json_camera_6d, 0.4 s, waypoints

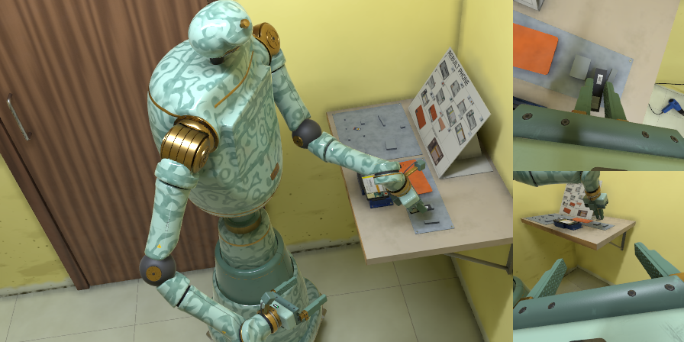R 138 324 1658, 76 -47 45, 60 26 -76, 110. L 501 107 1865, 63 48 61, 22 64 -74, 18. Base. Camera 2285, -14 -72 -68
{"right": {"position": [0.138, 0.324, 1.658], "rotation": [-0.237, -0.847, -0.476, 0.603, 0.256, -0.755], "gripper": 0.110}, "left": {"position": [0.501, 0.107, 1.865], "rotation": [0.746, -0.598, -0.294, 0.224, 0.640, -0.735], "gripper": 0.018}, "base": [0.000, 0.000, 0.000]}

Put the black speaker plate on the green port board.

{"right": {"position": [0.137, 0.324, 1.658], "rotation": [-0.237, -0.848, -0.475, 0.603, 0.255, -0.756], "gripper": 0.110}, "left": {"position": [0.416, 0.063, 1.915], "rotation": [0.762, -0.540, -0.356, 0.130, 0.667, -0.734], "gripper": 0.017}, "base": [0.000, 0.000, 0.000]}
